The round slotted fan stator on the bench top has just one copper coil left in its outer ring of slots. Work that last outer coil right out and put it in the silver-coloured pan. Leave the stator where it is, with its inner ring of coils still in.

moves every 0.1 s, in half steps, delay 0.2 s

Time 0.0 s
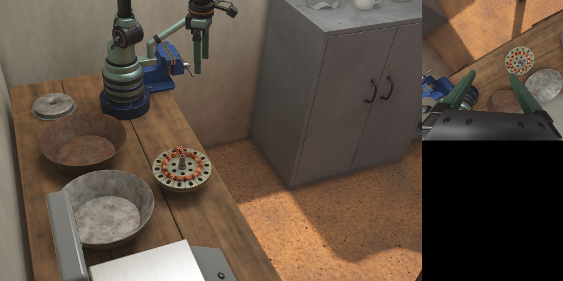C540 R500666530504600497478498403080

hold
R498506498498494498500
R494516494496482496500
R488528491492466494500
R483540487488452495500
R481552483482438495500
R477564477476426495500
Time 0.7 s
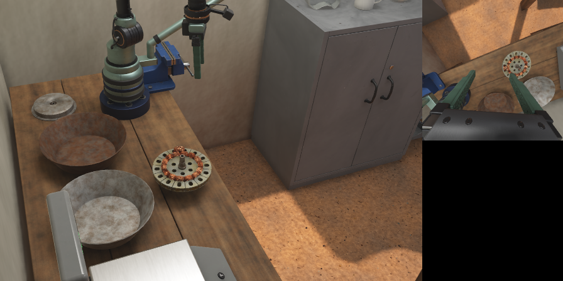C540 R498671528508599493496493400080

R475570473472420497500
R473572471470418504500
R472574469468416508500
R474574465467418512500
R476572463467420516500
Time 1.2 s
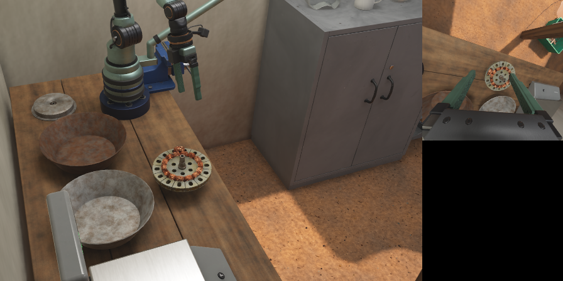C540 R491689522519596479562472427080

R478570461467422520500
R480566461469428522500
R482556465473438521500
R487544471481452517500
R491532476487466515500
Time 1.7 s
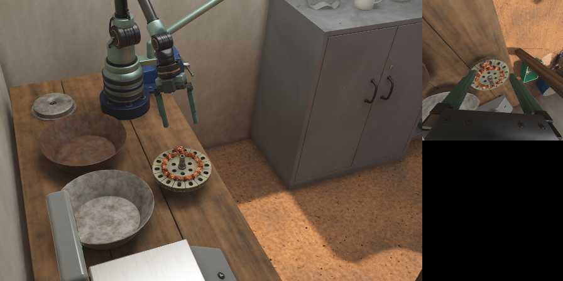C540 R486710512524591466597475501080

R493518484492480508500
hold
hold
R500500500500500500500
R500500500500500500480
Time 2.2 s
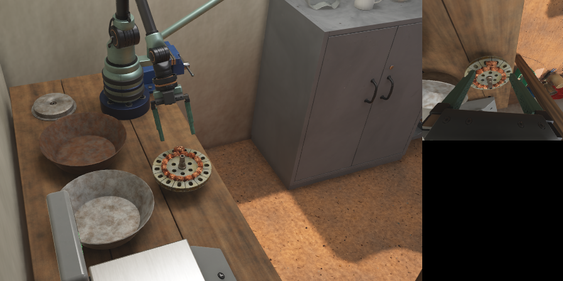C540 R484715509523591465597483519080

R500504500506500504500
R502512500514500509462
R504520498523500515500
R504526498529500519500
R504534496531500520500
R504538496531500520500
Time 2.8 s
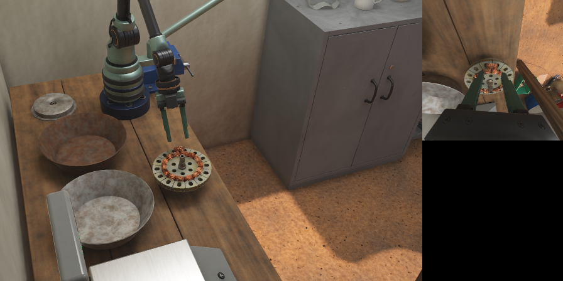C540 R485717508517595474598487517040

R502536494525500517500
R502530494517500511500
R502522494508500506500
R502512496502500502460
hold
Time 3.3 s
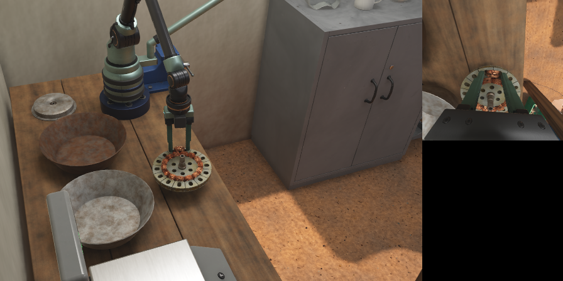C540 R485726507501600499599499516040

hold
hold
hold
hold
R490504497500480500500
R480504493500460500500
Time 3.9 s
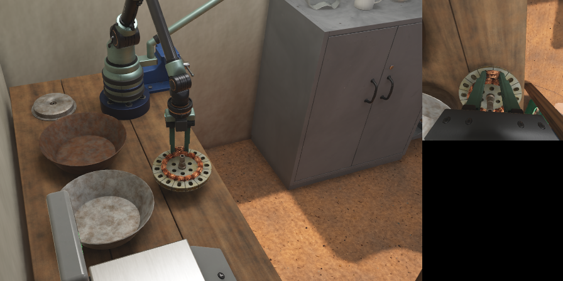C540 R486727507500600500599500516029

R476504491498452500500
R477504489498456500500
R486504493500472500500
R494504496504490502500
R498502500525498515500
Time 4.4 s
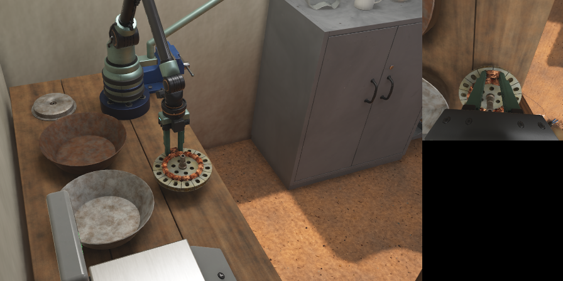C540 R481727505500600500589500546029

R498500502547500528500
R498500502558500533500
R500500502556502533500
R504502506546504530500
R506506506521502517500
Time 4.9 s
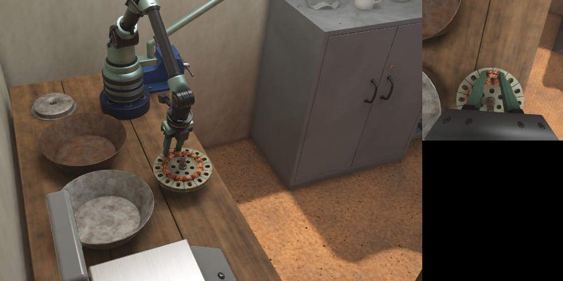C540 R480726505483594529586499551030

R504506502504502506510
R502504498498502500507
hold
hold
R504504498490502497500
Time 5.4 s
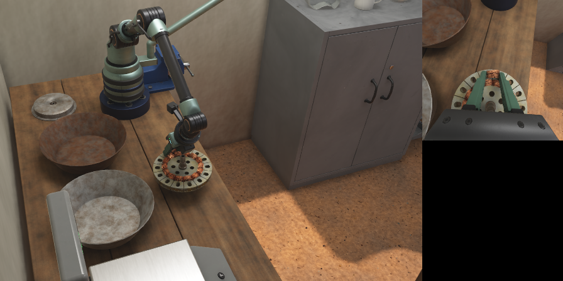C540 R480726505472583549586499551032

R504502498469500484500
R504500496450500470500
R502502496442500467500
R500504498446500469500
R500506500463500478500
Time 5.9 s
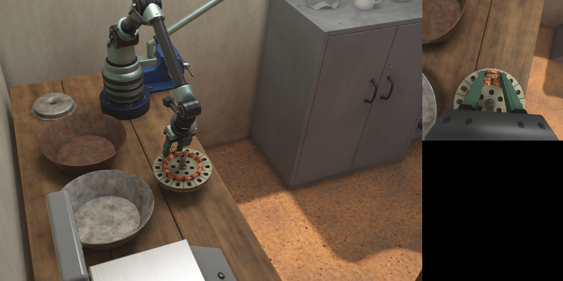C540 R480726505482593531587500550036

R502506500477500487500
hold
R500504500
hold
R500504500500500500500
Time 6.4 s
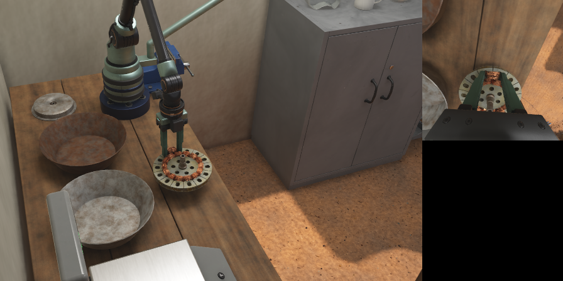C540 R480727505500600500587500550037

hold
hold
hold
R500502498502500500464
hold
hold
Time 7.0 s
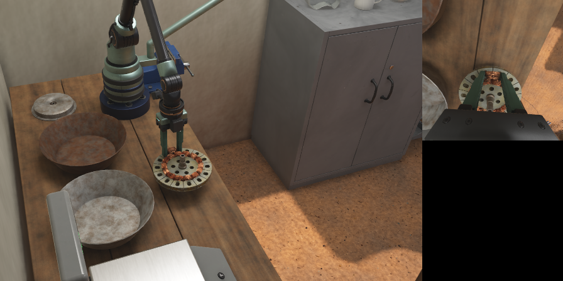C540 R480727505500600500587500550036

R500504500500500500500
hold
hold
R500502500506500504500
R500502500521500513500
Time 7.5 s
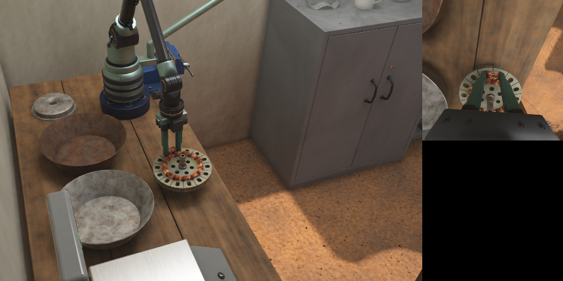C540 R480727505500600500587500550030

R500500502533500520500
R500500502537500522500
R500500502539500522500
R500502502537500522500
R498502502537500522500
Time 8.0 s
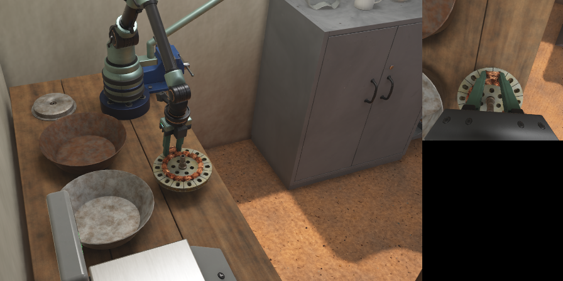C540 R480727505486596524587500550030

R496502500539500522500
R498502500533500518500
R502504502517502511500
R504504502504502504510
R502504498500502502507
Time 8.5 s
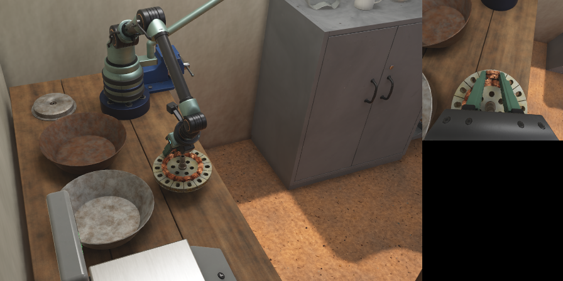C540 R480726505471581551586499551030

hold
hold
R500502500492500496500
R502500500471500483500
R504498498455500474500
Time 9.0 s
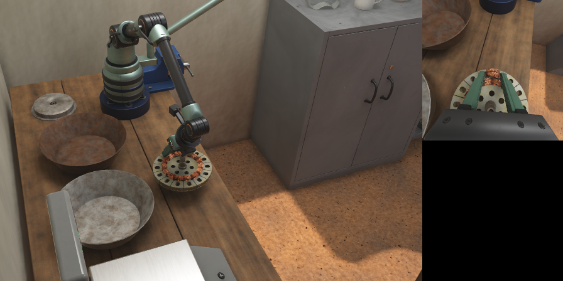C540 R480726505470580553587500550038

R504500498446500469500
R504504498442500467500
R502506498453500472500
R500508500469500482500
R500508500486500491500
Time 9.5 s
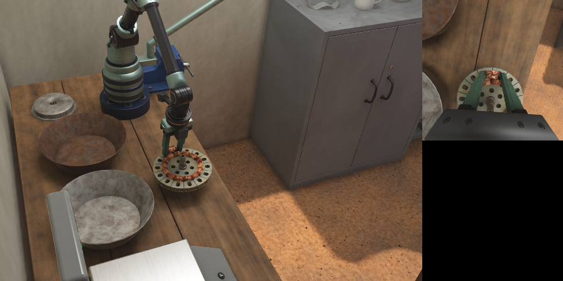C540 R480726505491599515587500550037

hold
R502504500500500500500
hold
R500504500500500500463
hold
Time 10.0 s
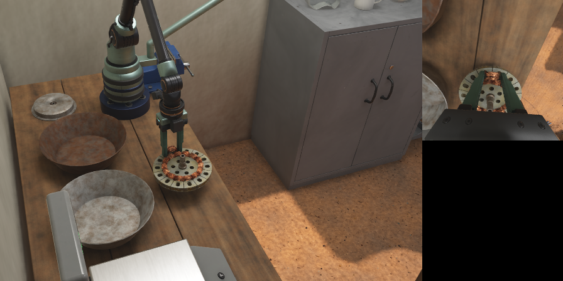C540 R480727505500600500587500550037

hold
hold
R502502500502500502500
R500502500514500509500
R500500500531500518500
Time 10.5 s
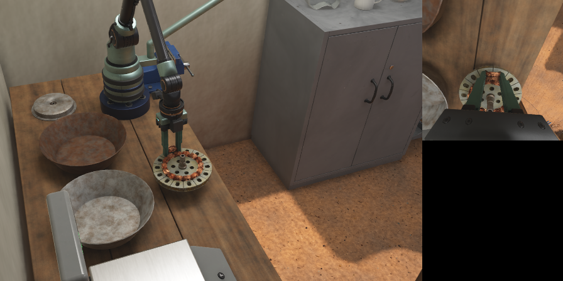C540 R480727505500600500587500550030

R500500502539500522500
R500502502539500522500
R500502504541500524500
R500502502541500524500
R500504502541500524500
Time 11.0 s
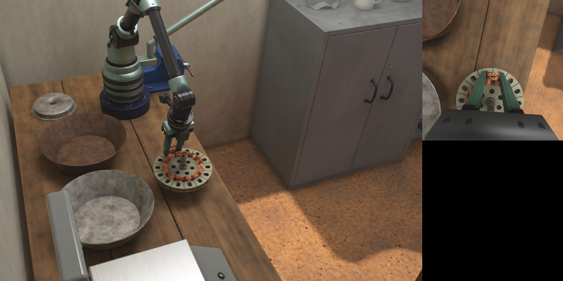C540 R480726505484594529587500550030

R502504504539500524500
R502500502527500517500
R502494498
R502494498
hold
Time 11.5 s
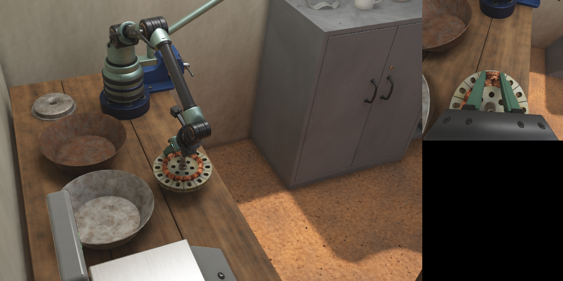C540 R480725505468576556587500550030

hold
hold
R498490498494500496500
R498478498488500493500
R496468492477502487500
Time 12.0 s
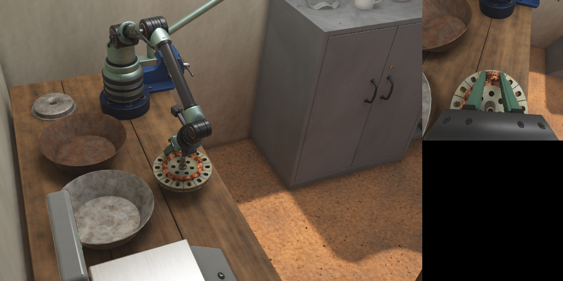C540 R480725505468577555587500550030

R489462485469506484500
R479458473463510480500
R472458461457512478500
R465464450455516478500
R459470440453518480500
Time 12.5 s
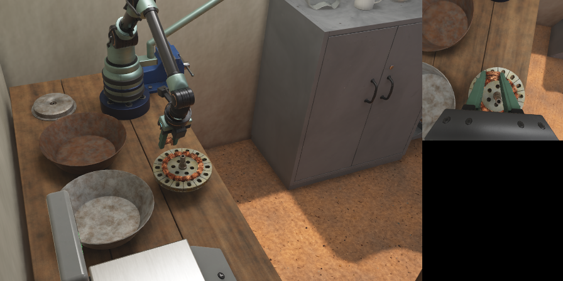C540 R476715500484593532589500545030

R452480430451520480500
R446488421451522482500
R442500413453522486500
R437510409455522488500
R435522407460520492500
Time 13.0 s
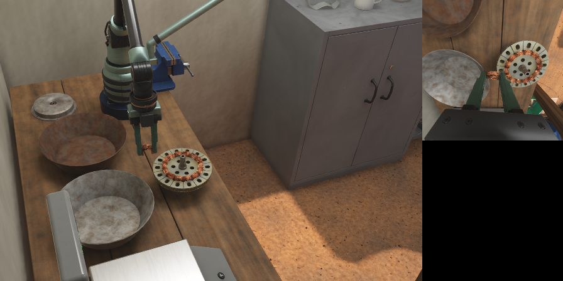C540 R462710479504599484597500525030

R437532411464518494500
R442544417470516496500
R448554421476512497500
R454566428482510499500
R463574440490508501500
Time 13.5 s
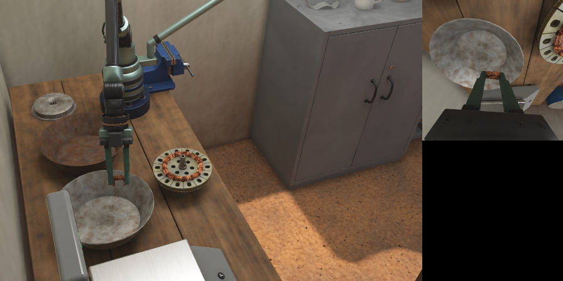C540 R447718458505589456600500510030

R476574453496506500500
R486568467
R493552480504502500500
R498538490
R500524496
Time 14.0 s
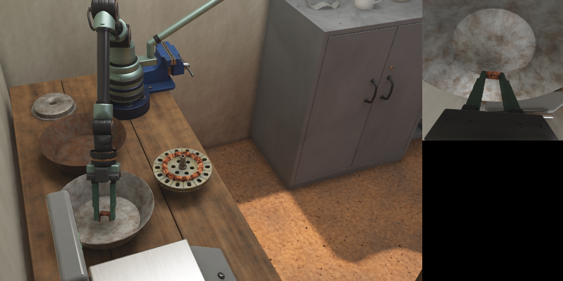C540 R440737445502587450600500504030

R500512498
hold
hold
hold
R500500502502498500520
hold
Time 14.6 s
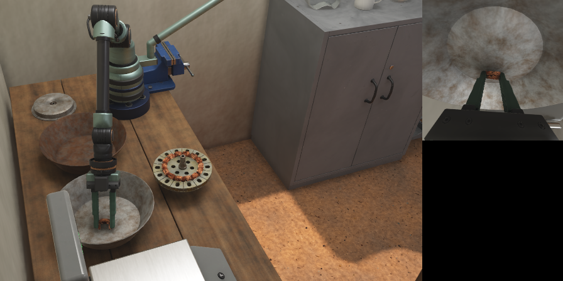C540 R440740444502587451600500504030

R500500500500500500500
hold
R500488502500500500505
R500468506
R501442510498500500510
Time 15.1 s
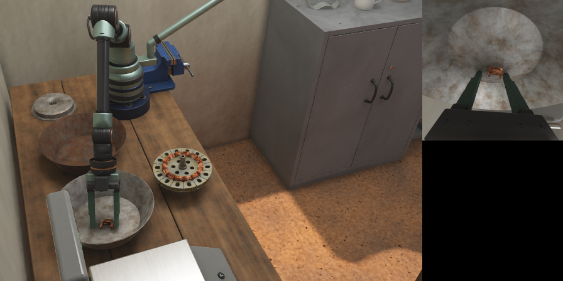C540 R440740444502587452600500504055

R499418518496500500500
R499404524494500500510
R499404528490500499500
R499416528490500499505
R499436524492500500500
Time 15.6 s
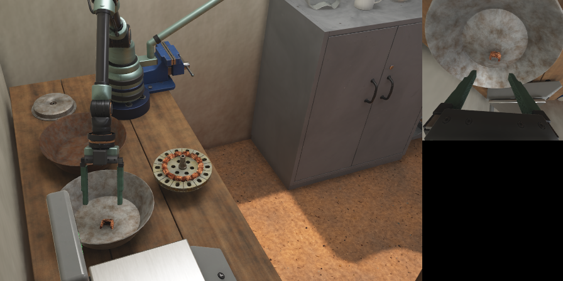C540 R440720449502585448600500504075

R499462516494500500500
R498484506
hold
hold
hold
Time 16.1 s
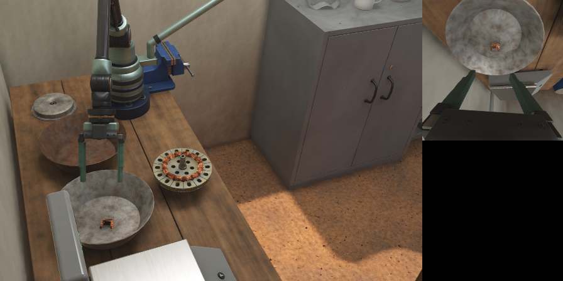C540 R440708453502582443600500504080

hold
hold
hold
hold
hold
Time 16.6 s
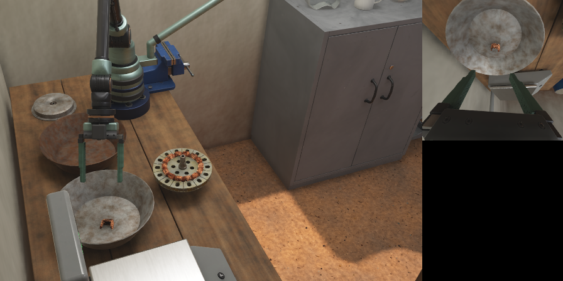C540 R440708453502582443600500504080

hold
hold
hold
hold
hold
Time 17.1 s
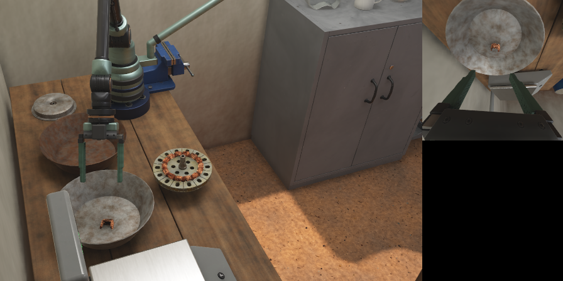C540 R440708453502582443600500504080

done
